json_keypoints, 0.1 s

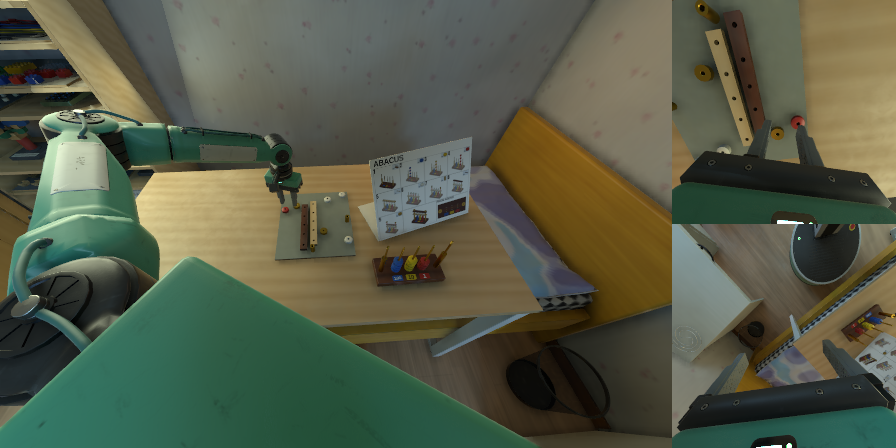R 375 -417 464, 0 0 -100, 0 100 0, 110. L 552 445 83, -1 0 -100, -21 98 0, 37. Base. Head 27 51. Camera 121 35 658, 56 29 -78, 45 -89 0
{"right": {"points": [375.1, -417.2, 583.9, 374.9, -482.1, 463.9, 374.8, -352.1, 464.0]}, "left": {"points": [552.9, 444.9, 203.5, 546.0, 473.0, 83.6, 558.2, 417.7, 83.3]}, "base": [0.0, 0.0, 0.000], "head": [0.470, 0.889]}

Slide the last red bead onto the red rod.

{"right": {"points": [375.1, -417.4, 583.5, 375.0, -482.3, 463.5, 374.9, -352.3, 463.6]}, "left": {"points": [553.8, 469.7, 185.5, 546.4, 497.7, 65.6, 559.5, 442.6, 65.4]}, "base": [-0.1, 0.1, 0.000], "head": [0.467, 0.888]}
